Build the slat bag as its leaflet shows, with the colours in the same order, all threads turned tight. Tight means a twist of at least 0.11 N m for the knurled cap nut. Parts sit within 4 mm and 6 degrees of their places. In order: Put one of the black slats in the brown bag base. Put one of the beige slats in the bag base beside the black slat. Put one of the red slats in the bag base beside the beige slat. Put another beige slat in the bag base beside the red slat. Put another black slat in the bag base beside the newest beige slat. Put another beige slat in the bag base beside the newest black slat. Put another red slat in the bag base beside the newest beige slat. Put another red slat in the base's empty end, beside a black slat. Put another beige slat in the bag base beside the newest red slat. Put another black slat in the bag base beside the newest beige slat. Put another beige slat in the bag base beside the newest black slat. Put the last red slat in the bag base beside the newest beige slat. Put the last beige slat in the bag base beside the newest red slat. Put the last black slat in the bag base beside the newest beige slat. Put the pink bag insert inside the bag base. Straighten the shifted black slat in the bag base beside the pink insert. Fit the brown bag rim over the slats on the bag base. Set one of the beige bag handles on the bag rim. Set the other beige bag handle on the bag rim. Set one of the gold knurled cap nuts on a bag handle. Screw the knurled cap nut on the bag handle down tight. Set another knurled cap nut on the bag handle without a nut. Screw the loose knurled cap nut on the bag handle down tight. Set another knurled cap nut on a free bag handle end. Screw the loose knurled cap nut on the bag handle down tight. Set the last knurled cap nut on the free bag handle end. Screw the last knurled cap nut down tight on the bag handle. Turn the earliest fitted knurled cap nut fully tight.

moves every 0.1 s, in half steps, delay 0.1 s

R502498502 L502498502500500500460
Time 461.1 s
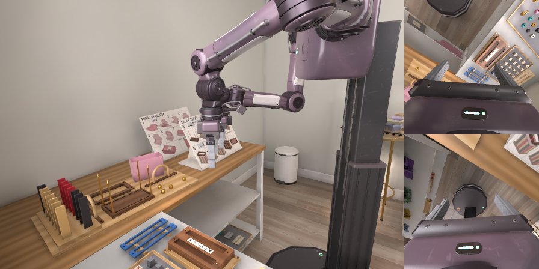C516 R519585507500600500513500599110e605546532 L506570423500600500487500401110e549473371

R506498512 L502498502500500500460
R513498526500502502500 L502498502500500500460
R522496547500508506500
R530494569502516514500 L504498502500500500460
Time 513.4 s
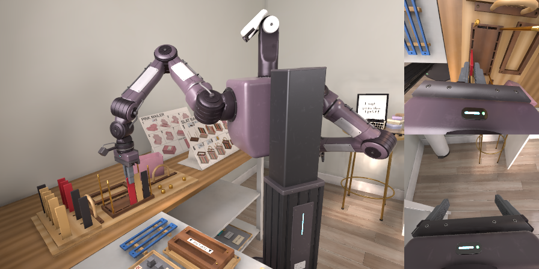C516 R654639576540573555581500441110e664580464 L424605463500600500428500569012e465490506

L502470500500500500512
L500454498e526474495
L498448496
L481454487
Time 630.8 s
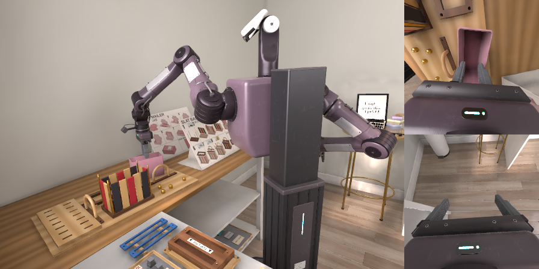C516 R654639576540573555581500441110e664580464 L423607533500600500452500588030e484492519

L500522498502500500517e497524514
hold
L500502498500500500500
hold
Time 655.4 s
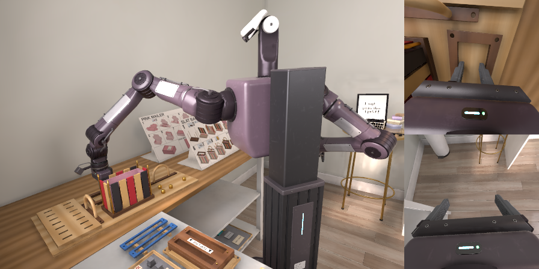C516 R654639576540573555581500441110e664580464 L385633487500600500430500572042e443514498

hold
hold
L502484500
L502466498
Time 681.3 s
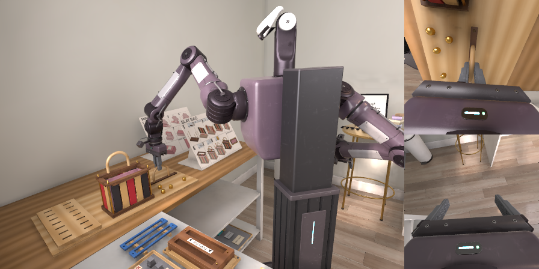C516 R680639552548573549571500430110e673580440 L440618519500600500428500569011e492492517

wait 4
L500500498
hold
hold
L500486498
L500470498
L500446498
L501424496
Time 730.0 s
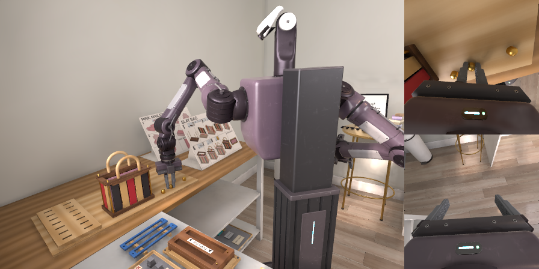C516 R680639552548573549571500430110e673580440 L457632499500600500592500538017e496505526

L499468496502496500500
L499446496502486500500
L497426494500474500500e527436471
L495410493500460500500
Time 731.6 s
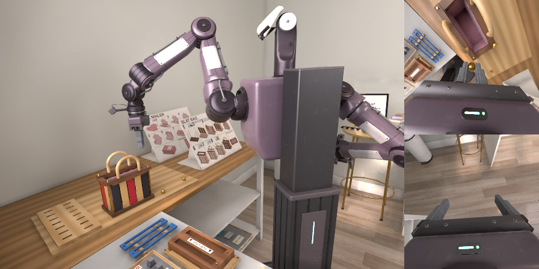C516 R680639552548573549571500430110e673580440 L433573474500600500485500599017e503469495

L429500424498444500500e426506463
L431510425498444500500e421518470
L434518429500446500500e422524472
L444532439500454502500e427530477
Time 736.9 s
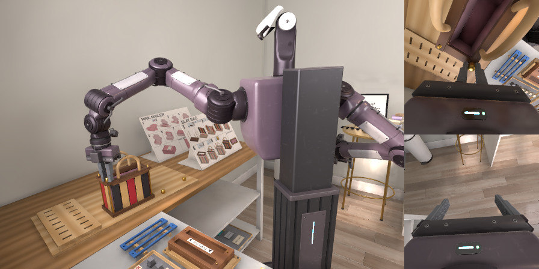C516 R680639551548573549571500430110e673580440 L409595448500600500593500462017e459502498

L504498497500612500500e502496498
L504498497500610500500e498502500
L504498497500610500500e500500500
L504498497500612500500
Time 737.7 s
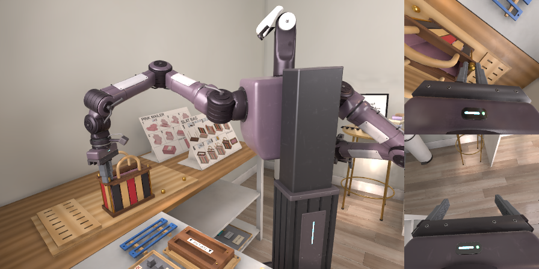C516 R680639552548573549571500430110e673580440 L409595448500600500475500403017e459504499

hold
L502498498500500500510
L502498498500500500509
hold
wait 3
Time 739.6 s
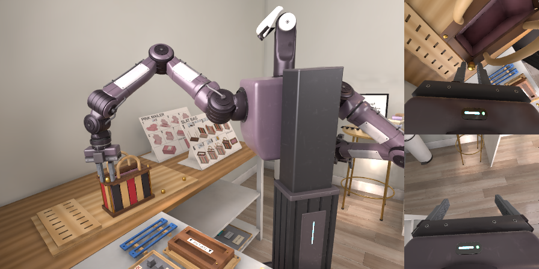C516 R680639551548573549571500430110e673580440 L409595448500600500599500513026e463489488

L502498498500388500500
L500498500500388500500e512472465
L502498500500386500500
L502498498500386500500e508484476
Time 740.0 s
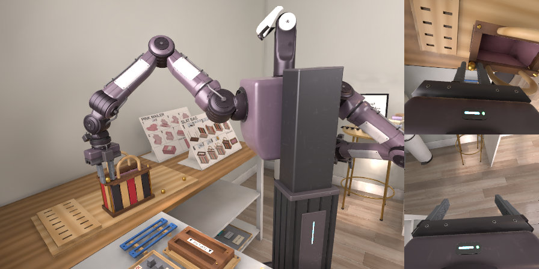C516 R680639552548573549571500430110e673580440 L409595448500600500555500583026e465483481

L502498498500386500500e503496493
L502498500500386500500e502498498
L502498498500386500500e500498500
L502498498500388500500e500500502
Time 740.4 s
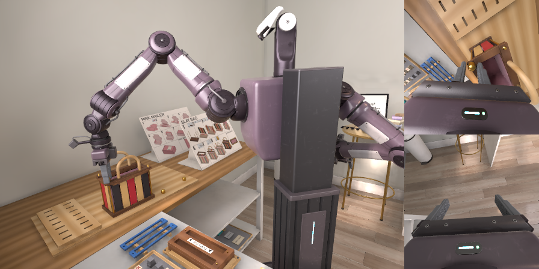C516 R680639551548573549571500430110e673580440 L409595448500600500472500596026e466481478

L502500498500388500500e499502504
L502500498500386500500e500498500
L502498498500386500500e502498498
L502498500500386500500e502500500
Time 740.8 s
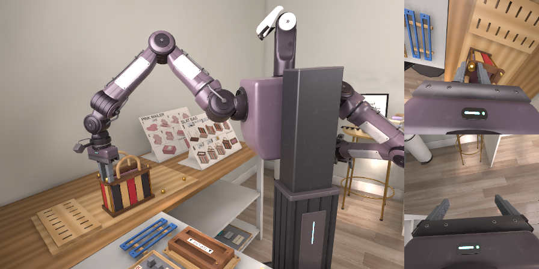C516 R680639551548573549571500430110e673580440 L409595448500600500409500542026e466481478

L502498498500388500500e500502502
L502498498500386500500e499498496
L502498498500386500500
L502498500500386500500
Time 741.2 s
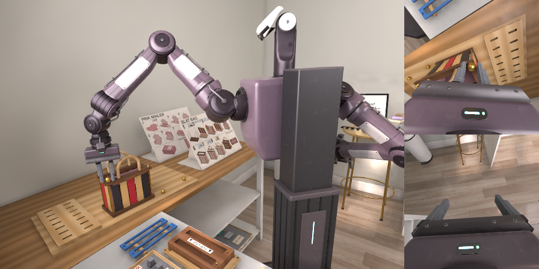C516 R680639552548573549571500430110e673580440 L409595448500600500409500459026e466481478

L502498500500412500500
L502498498500458500500
hold
hold
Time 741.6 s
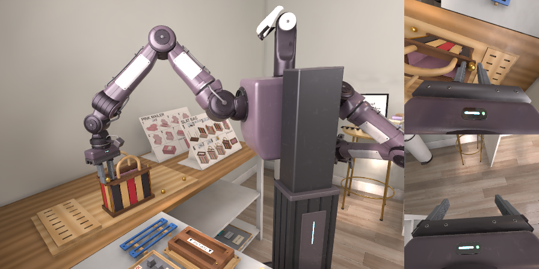C516 R680639551548573549571500430110e673580440 L409595448500600500450500414026e467478472

hold
L502498500500502500474
L502498500500508500500
L502498500500548500500
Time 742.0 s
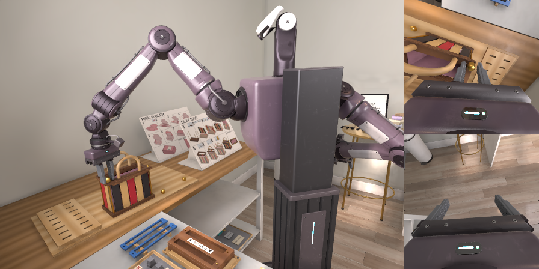C516 R680639551548573549571500430110e673580440 L409595448500600499449500414026e467478472

L502498498500590500500
L502500498500610500500
L500500500502612500500
L500500500502612500500
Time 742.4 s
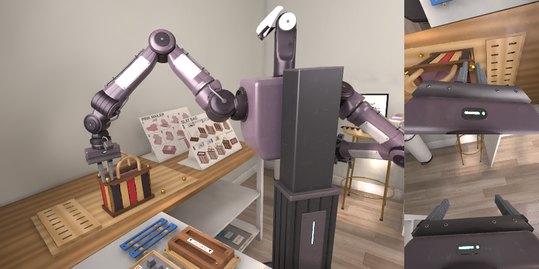C516 R680639552548573549571500430110e673580440 L409595448500600499411500455017e466481478

L502500498500614500500
L502500498500614500500
L502500500500614500500
L502500500500614500500
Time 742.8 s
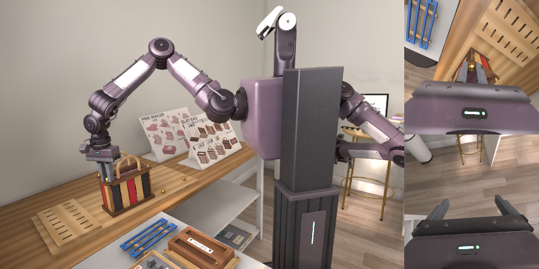C516 R680639551548573549571500430110e673580440 L409595448500600500407500537017e464487486

L502500500500614500500
L502500498500614500500
L502500498500612500500
L502500498500612500500
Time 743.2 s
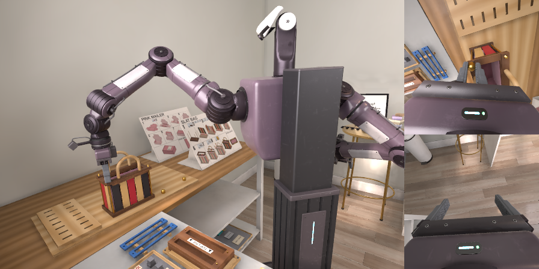C516 R680639551548573549571500430110e673580440 L409595448500600500468500595017e461494492

L502500498500614500500
L502500498500614500500
L502500498500614500500e492526510
L502500498500614500500e498506502
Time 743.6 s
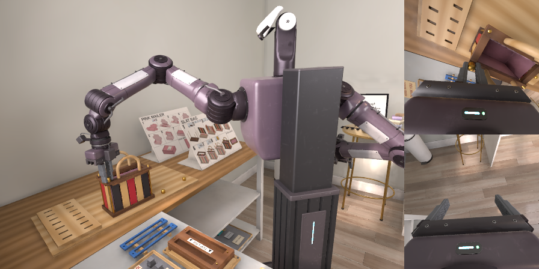C516 R680639551548573549571500430110e673580440 L409595448500600500551500586017e459501497

L502500498500612500500e500500498
L502500498500612500500e500498498
L502500498500614500500e498502500
L502500498500614500500e500500500
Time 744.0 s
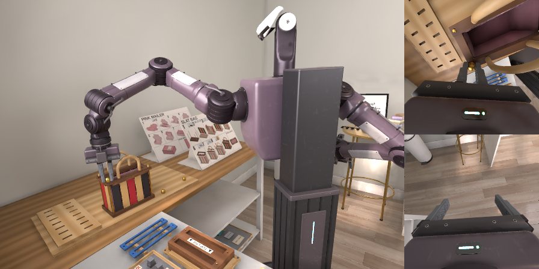C516 R680639551548573549571500430110e673580440 L409595448500600500598500518017e459502497

L502500498500614500500e500498498
L502500498500614500500e500502500
L502500498500614500500e500502500
L502500498500614500500e498504502
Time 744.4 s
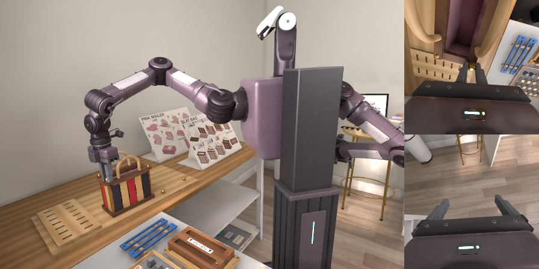C516 R680639552548573549571500430110e673580440 L409595448500600500578500437017e459502497

L502500498500614500500
L502500498500614500500e499506504
L502500498500606500500
L502500498500566500500e501506504
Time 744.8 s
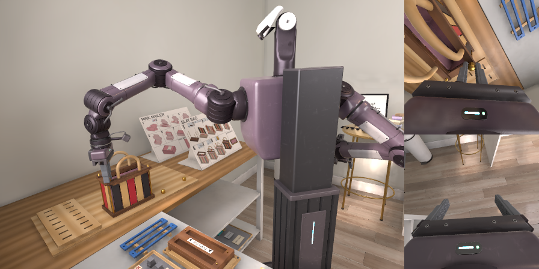C516 R680639552548573549571500430110e673580440 L409595448500600500503500400017e459503498

hold
L502500498500504500500
hold
hold
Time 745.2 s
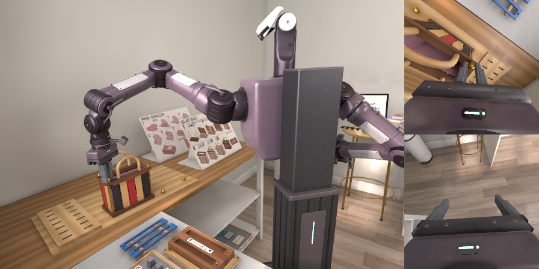C516 R680639552548573549571500430110e673580440 L409596448500600500473500404017e459504498

L502500498500498500510
L502500498500498500509
hold
hold
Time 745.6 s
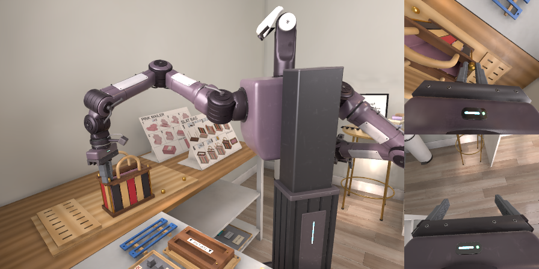C516 R680639551548573549571500430110e673580440 L409596448500600500474500403017e459504498

hold
hold
L502498500500492500500
L502498500500452500500
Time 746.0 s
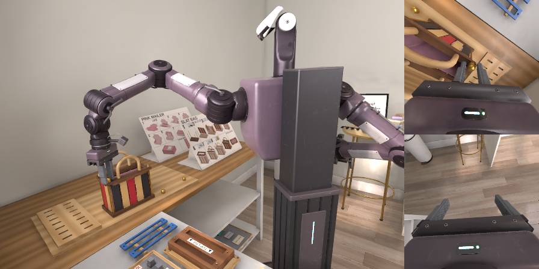C516 R680639551548573549571500430110e673580440 L409596448500600500475500403026e459504498

L502498500500410500500
L502498500500392500500e507468484
L502498498500388500500
L502498498500386500500
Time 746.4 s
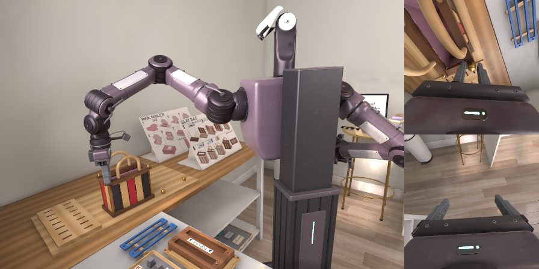C516 R680639551548573549571500430110e673580440 L409596448500600500539500408026e460500496

L502498498500386500500e510468480
L502498500500386500500
L502498500500386500500
L502498500500388500500e511468473
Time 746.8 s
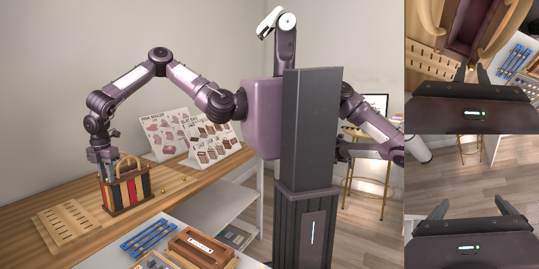C516 R680639552548573549571500430110e673580440 L409596448501600500596499471026e461493491

L502498500500388500500
L502498498498386500500
L502498498498386500500
L502498498500386502500e512470465
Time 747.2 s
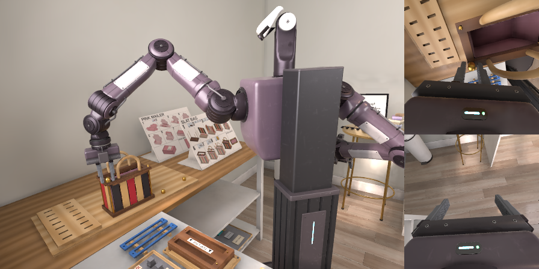C516 R680639551548573549571500430110e673580440 L409596448501600500585500553026e463487485

L502498498500386502500
L502498498500388500500e508484476
L502498500500388500500e504492489
L502498500500388500500e502496498
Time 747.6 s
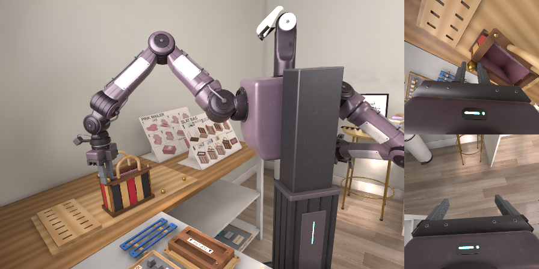C516 R680639551548573549571500430110e673580440 L409596448500600500516500599026e465482478

L502498498500386500500e500500502
L502500498500386500500e501502504
L502498498500386500500e502500500
L502498498500386500500e502498500
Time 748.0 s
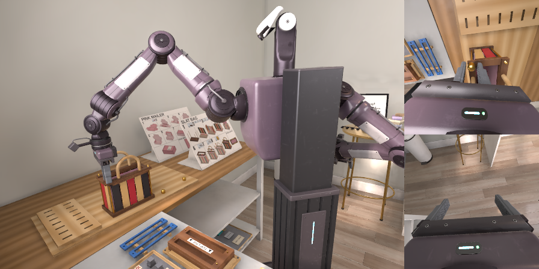C516 R680639552548573549571500430110e673580440 L409596448500600500435500576026e466481478

L502498498500386500500e500500502
L502498500500388500500e499500504
L502498500500386500500e500498498
L502500498500386500500e502498498
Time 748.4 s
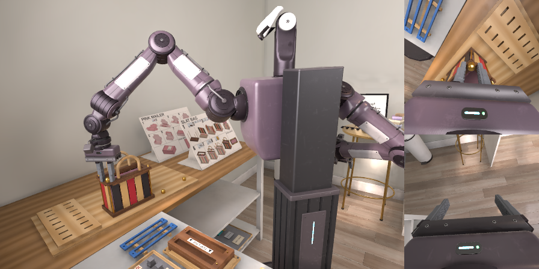C516 R680639551548573549571500430110e673580440 L409595448500600500400500501026e466481478

L504500497500386500500e500502500
L502498498500386500500
L502498500500394500500
L502498500500434500500
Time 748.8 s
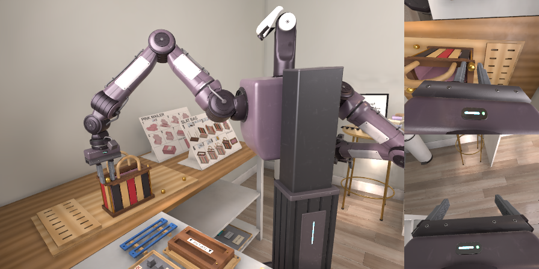C516 R680639552548573549571500430110e673580440 L409596448500600499434500425026e466480477

hold
hold
hold
L502498498502500500474
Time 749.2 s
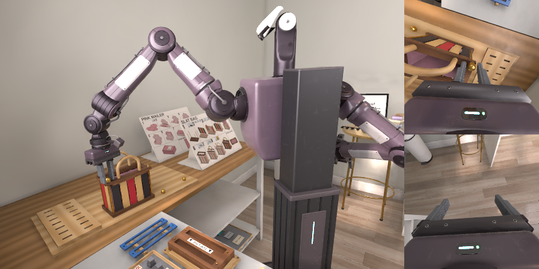C516 R680639551548573549571500430110e673580440 L409596448500600499449500414026e467479474

L502498498502508502500
L502498498500548502500
L502498498500590500500
L502498500500608500500
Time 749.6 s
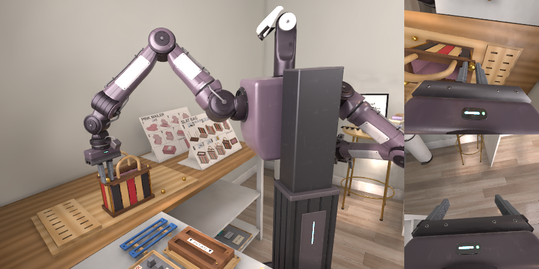C516 R680639551548573549571500430110e673580440 L409596448500600500430500429017e467479475

L502498500500614500500
L502500498500614500500
L502500498500614500500
L502498498500614500500
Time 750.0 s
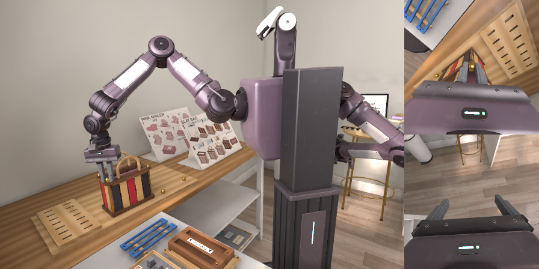C516 R680639552548573549571500430110e673580440 L409596448500600500400500506017e464485483

L502498498500614500500
L502498498500614500500
L502498498500614500500
L502500498500612502500
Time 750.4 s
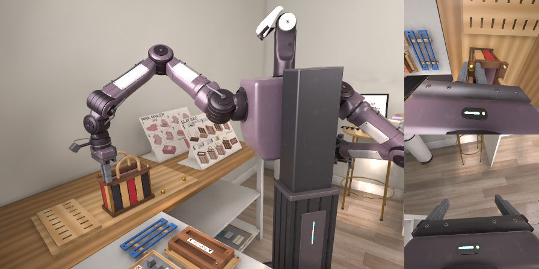C516 R680639552548573549571500430110e673580440 L409596448500600500440500580017e462491490

L502500498500612502500
L502498498500614500500
L502498498500614500500
L502498498500612500500
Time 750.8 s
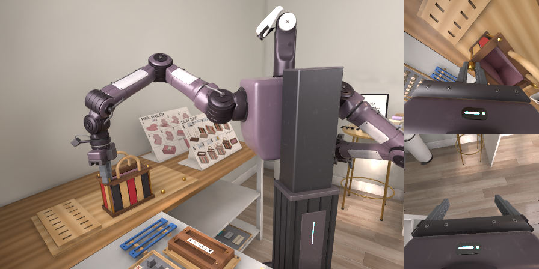C516 R680639551548573549571500430110e673580440 L409596448500600500521500598017e460498495

L502498498500612500500e497512507
L502500498500614500500e499506504
L502500498500614500504e500500500
L502500498500614500500e500500502
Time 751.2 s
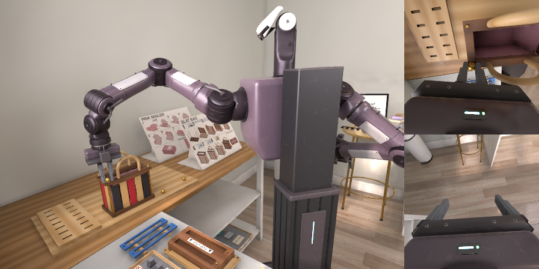C516 R680639551548573549571500430110e673580440 L409596448500600500582500557017e459502497

L502500498500614500500e502496500
L502500498500614500500e500502502
L502498498500612500500e500502502
L502498498500612500500e502498502
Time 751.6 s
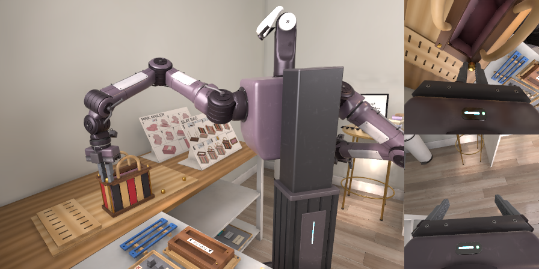C516 R680639551548573549571500430110e673580440 L409596448500600500594500465017e459502497

L502500498500614500500e502498502
L502500498500614500500e500502500
L502500498500614500500e498504502
L502498498500614500500
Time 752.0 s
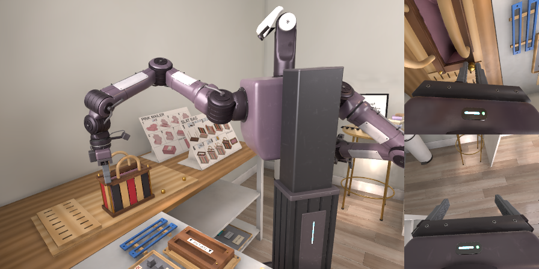C516 R680639552548573549571500430110e673580440 L409596448500600500545500411017e459502497

L502498498500606500500
L502498498500566500500
L502498498500524500500
hold
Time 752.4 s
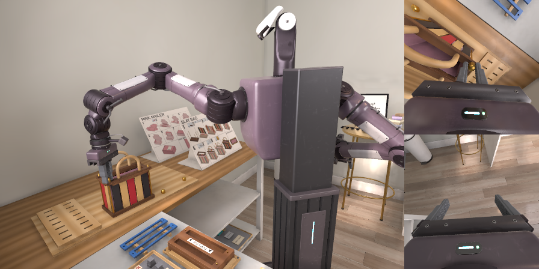C516 R680639552548573549571500430110e673580440 L409596448500600500474500403017e458506499

hold
L502498498500500500510
L502498498500500500509
hold
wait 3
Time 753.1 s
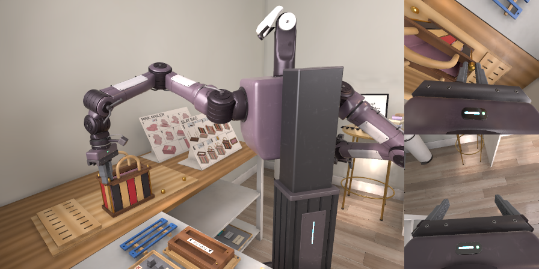C516 R680639551548573549571500430110e673580440 L409596448500600500474500404017e458506499

L502500500500492500500
L502500500500452500500e507480495
L502498500500410500500
L504496499500390500500
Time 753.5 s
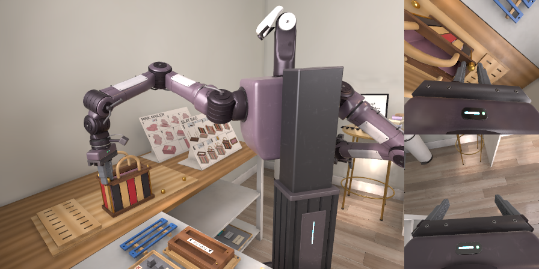C516 R680639552548573549571500430110e673580440 L409596448500600500489500401026e458505498

L502498500500386500500
L502498500500386502500e508466480
L502498498500386502500
L502498498500388500500
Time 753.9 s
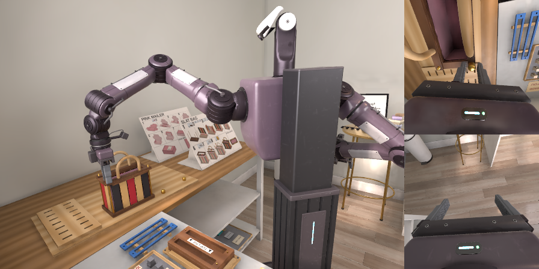C516 R680639551548573549571500430110e673580440 L409596448500600500567500426026e460498495

L502498498500388500500
L502498500500386500500e511466473
L502498500500386500500
L502498498500386502500
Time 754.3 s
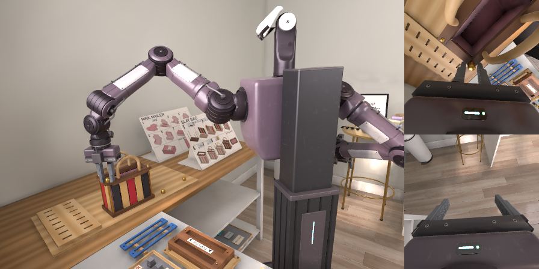C516 R680639551548573549571500430110e673580440 L409596448500600500600500502026e462491490

L502498498500386502500
L504498499500386500500e512470467
L502498500500388500500
L502498498500388500500
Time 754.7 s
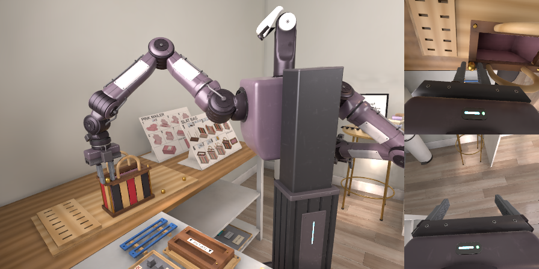C516 R680639552548573549571500430110e673580440 L409596448500600500563500577026e464485483

L502498498500386500500e506486479
L502498498500386500500e502494491
L502500500500388500500e500498500
L502500500500388500500e500500500
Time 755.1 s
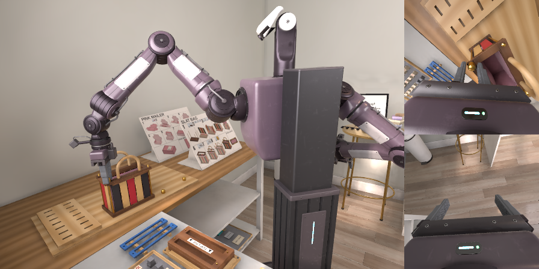C516 R680639551548573549571500430110e673580440 L409596448500600500483500599026e466481478

L502498498500386500500e500500502
L502498498500386500500e502500500
L502498498500386500500e500500500
L502498498500386500500e500498500
